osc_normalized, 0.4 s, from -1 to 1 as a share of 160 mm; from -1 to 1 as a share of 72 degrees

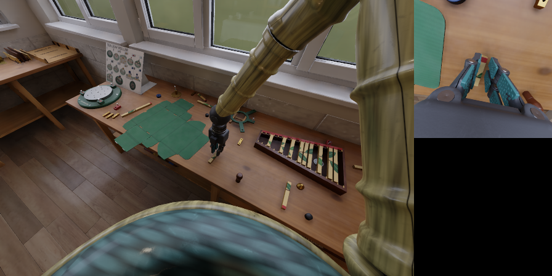R 578 85 777, 0 -1 -100, -36 -93 1, 19. Base. Head 15 49. Camera 125 20 1394, 63 17 -76, 26 -97 0

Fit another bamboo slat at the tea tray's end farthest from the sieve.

[-0.002, 0.010, -0.066, 0.000, 0.000, -0.003, 0.67, 0.000, 0.000, 0.000, 0.000, 0.000]
